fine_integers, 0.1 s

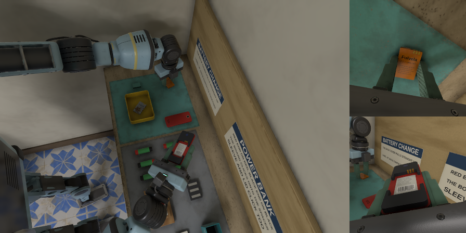R 521 -34 168, 77 64 0, 59 -71 37, 46. L 616 304 14, 1 0 -100, 98 19 1, 33. Base. Camera 382 -185 797, 22 37 -90, 92 -39 7
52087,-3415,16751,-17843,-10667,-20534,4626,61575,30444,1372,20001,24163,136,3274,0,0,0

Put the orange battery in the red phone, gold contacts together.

52090,-3430,16770,-17844,-10667,-20541,3664,61507,30208,3438,20091,24056,81,2276,-1,-5,-1
